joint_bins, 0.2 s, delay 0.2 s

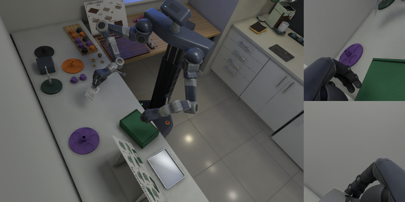R joints 62 81 -120 119 153 66 -69, 548 -220 205, 74 -5 -67, 67 -4 74, 0, tips 15 38 124, 24 49 125, 6 50 123, -10 43 56, -22 42 51. L joints 48 44 -41 98 65 -90 -32, 510 198 179, 11 -13 -98, -63 76 -17, 21, tips 15 -29 125, 24 -65 125, 6 -65 125, -10 -40 66, -21 -39 59. Torso joints 633. Base. Camera 1182 508 1334, -56 -26 -79, -59 79 16

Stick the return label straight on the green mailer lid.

101 117 138 123 133 143 116 0 128 128 128 128 128 128 128 128 128 128 128 128 128 128 128 128 128 128 128 128 128 128 55 128 128 128 128 128 128 128 128 128 128 128 128 128 128 128 128 128 128 128
